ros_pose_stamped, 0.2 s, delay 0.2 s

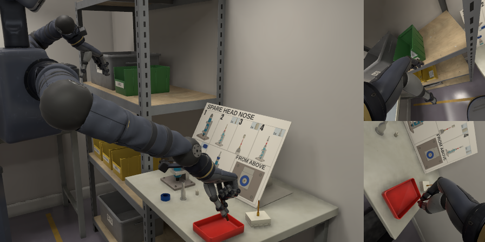R 327 -610 78, 7 -37 -93, 98 20 0, 0, tips 16 34 125, 17 51 125, 7 44 68, -10 41 61, -22 40 55. L 385 126 389, 0 0 -100, -100 0 0, 96, tips 15 12 123, 21 -106 124, 4 -106 125, -13 -107 122, -28 -104 102. Base. Camera -326 -1102 532, 68 69 -25, 71 -71 -1
right_pose: {position: {x: 0.3271, y: -0.6097, z: 0.0777}, orientation: {x: 0.620, y: 0.761, z: -0.121, w: 0.147}}
right_gripper: {position: 0.0000}
right_thumb: {thumb_x: 0.0158, thumb_y: 0.0339, thumb_z: 0.1247}
right_index: {index_x: 0.0173, index_y: 0.0508, index_z: 0.1254}
right_middle: {middle_x: 0.0066, middle_y: 0.0440, middle_z: 0.0683}
right_ring: {ring_x: -0.0103, ring_y: 0.0408, ring_z: 0.0608}
right_little: {little_x: -0.0215, little_y: 0.0396, little_z: 0.0554}
left_pose: {position: {x: 0.3851, y: 0.1259, z: 0.3886}, orientation: {x: 0.708, y: -0.707, z: 0.000, w: 0.001}}
left_gripper: {position: 0.0960}
left_thumb: {thumb_x: 0.0151, thumb_y: 0.0120, thumb_z: 0.1231}
left_index: {index_x: 0.0211, index_y: -0.1057, index_z: 0.1242}
left_middle: {middle_x: 0.0040, middle_y: -0.1062, middle_z: 0.1253}
left_ring: {ring_x: -0.0125, ring_y: -0.1069, ring_z: 0.1215}
left_little: {little_x: -0.0281, little_y: -0.1044, little_z: 0.1022}
base: {forward: 0.0000, left: 0.0000, turn_left: 0.000}

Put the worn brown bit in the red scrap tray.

right_pose: {position: {x: 0.3304, y: -0.6100, z: 0.0489}, orientation: {x: 0.620, y: 0.761, z: -0.121, w: 0.147}}
right_thumb: {thumb_x: 0.0170, thumb_y: 0.0412, thumb_z: 0.1227}
right_index: {index_x: 0.0177, index_y: 0.0484, index_z: 0.1239}
right_middle: {middle_x: 0.0066, middle_y: 0.0440, middle_z: 0.0688}
right_ring: {ring_x: -0.0105, ring_y: 0.0410, ring_z: 0.0604}
right_little: {little_x: -0.0210, little_y: 0.0395, little_z: 0.0562}
left_pose: {position: {x: 0.3851, y: 0.1259, z: 0.3885}, orientation: {x: 0.707, y: -0.707, z: 0.000, w: 0.001}}
base: {forward: 0.0000, left: 0.0001, turn_left: 0.000}
